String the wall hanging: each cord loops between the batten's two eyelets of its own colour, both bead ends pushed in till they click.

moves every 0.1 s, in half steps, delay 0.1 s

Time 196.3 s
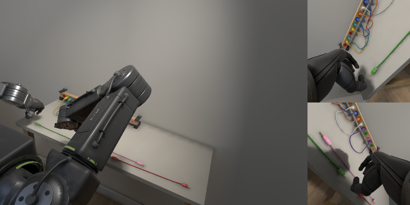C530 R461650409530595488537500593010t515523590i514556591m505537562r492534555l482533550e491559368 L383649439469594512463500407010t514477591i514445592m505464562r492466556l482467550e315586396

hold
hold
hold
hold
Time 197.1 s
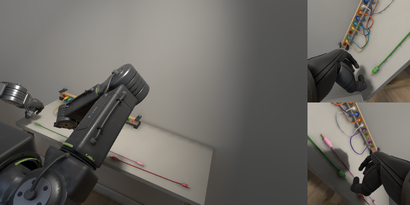C530 R460650410531594488537500593010t515523590i514556591m505537562r492534555l482533550e491559368 L382650440470595512463500407010t514477591i514445592m505464562r492466556l482467550e315586396

R493520498 L511520494
R485540501 L516542492
R484556502500502500500 L520558491
R486558503t500502500i500498500 L517560494t501499500i501503500
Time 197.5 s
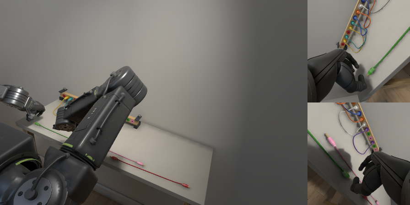C530 R459654410531594488537500593010t515523590i514556591m505537562r492534555l482533550e490561369 L383654440469594512463500407010t514477591i514445592m505464562r492466556l482467550e317587397

R491548499t500504500i501496500 L511550494502502499500t501497500i501505500
R495536498t500504500i501496500 L505536496i501505500
R499520496t500503500i500495500 L502520495t500497500i500505500
Rt500502500i500496500 Lt500497500i500505500
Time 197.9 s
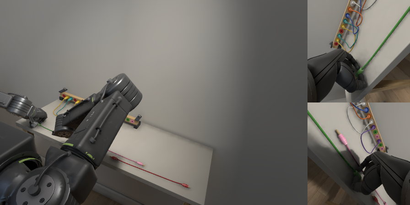C530 R457662410531594487538500593005t515527590i515552591m505537562r492534555l482533550e487568372 L385662439470594512462500407005t515474591i515449592m505464562r492466556l482467550e320591400

Ri500496501 Li500505500
Rt500502500i500496501 Lt500499500i500501500
Rt500500499i500498499 Lt501499499i501502499m500500499r500500499
Rt501504498i501495498m500500498r500500498l500500499 Lt501496497i501504497m500500498r500500498l500500498
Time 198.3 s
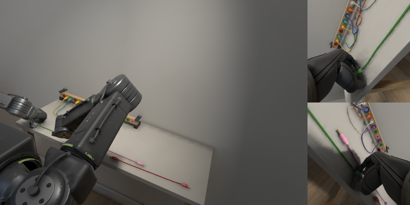C530 R457662410531594488538500593002t514528591i515549592m506537562r492534555l482533550e487569373 L385662439470595513462501407003t514473591i515452591m506464562r492466556l482467550e320591400

Rt501507496i502492496m500500497l500500498 L499504498t501494497i501506497m500500497r500500497l501500498
R501500497r500500497 L499500498m500500497
R499490498i501493497m500500497l500500498e499490498 L501490497t501494498i501507498m500500497r500500498l501499498
R497476499r500500498l501500498e496478495 L501476497m500500497r500500498
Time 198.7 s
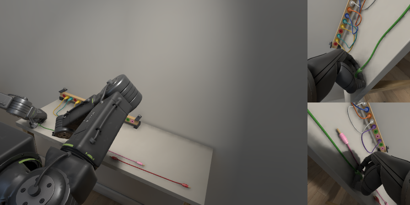C530 R457662410531594488538500593001t515529589i516548591m506537559r492534553l482533548e487569373 L385662439470595513462500407001t515472589i516452590m506463559r492466553l483467548e320591400

R496454499t500505498i500494497m500500497r500500498 L503454497i501506498r500500498l500500498
R496438499t500503499i500496498r500500498l500500498e501476491 L507436495t500497499i501503498m500500497r500500498l500500498e495472498
R496432499i500497499m500500497r500500498l500500498e509456482 L509430495t500498499r500500498
R496436499e505458483 L509436495m500499498r500499498
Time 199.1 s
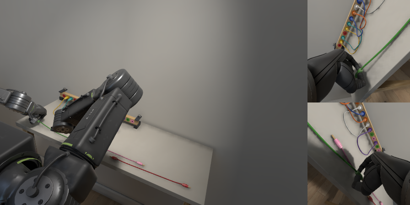C530 R456655410531594488537500593001t515528590i515548591m506537556r492534550l482533546e487565371 L386655439470595513462500407002t515472590i516453591m506463556r492467551l482467546e319589399

R497456499r499501499l500501499 L505456496i500503499l500499499
hold
hold
hold
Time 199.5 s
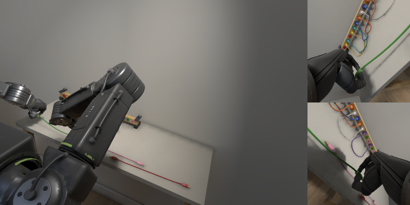C530 R456648411531594488537500593002t515528590i515548591m506537555r491535549l482534544e488559369 L386648438470595513462500407003t515473590i515453592m506463554r492466549l482466544e318585399

L501498497
hold
B502496500
B508485500
R504500499501500502500 B515472500
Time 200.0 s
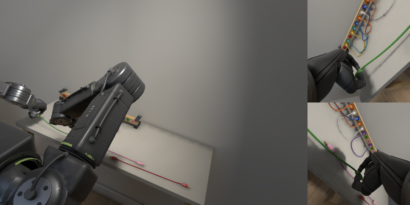C530 R456648411531594488537500593002t515528590i515548591m506537554r491535549l482534544e488559369 L387648439470595513462500407003t515473590i515453592m506463554r492466549l482466544e319585399

B519463500
B519462500
B515470500
B508485500
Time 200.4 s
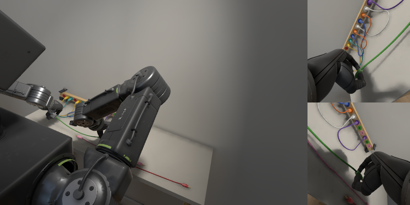C530 R476649413529595488538500593002t515528590i515548591m506537554r491535549l482534544e505559371 L406648441469594512462500407003t515473590i515453592m506463554r492466549l482466544e335585401

hold
hold
hold
hold
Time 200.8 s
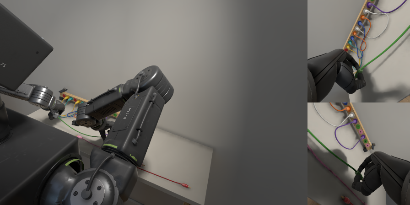C530 R475648413530594488537500593002t515528590i515548591m506537554r491535549l482534544e508559371 L406648441470595513462500407003t515473590i515453592m506463554r492466549l482466544e339585401

hold
hold
hold
hold
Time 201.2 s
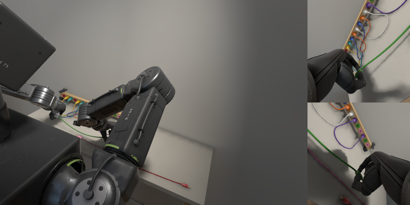C530 R476648413530595488537500593002t515528590i515548591m506537554r491535549l482534544e509559371 L407648441470594513462500407003t515473590i515453592m506463554r492466549l482466544e339585401

hold
Lt500498500i501504498m500500501r499499500
R505498502500494500500 L513496500500506500500
R506494511502480499500 L530492502500518500500
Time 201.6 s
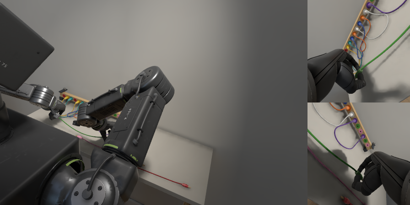C530 R476648413530595488537500593002t515528590i515548591m506537554r491535549l482534544e509559371 L407648441470595513462500407003t515473590i516453592m506463555r492465549l482466544e339585401

R510488522504464501500 L553488507499534498500
R516484533507448502500e552502479 L575484509499550496500
R518482540507438502500i501496498m500500501e577516473 L591482510499560496500
R522480543507432502500i501495497e590530466 L598480512499566496500t500496499
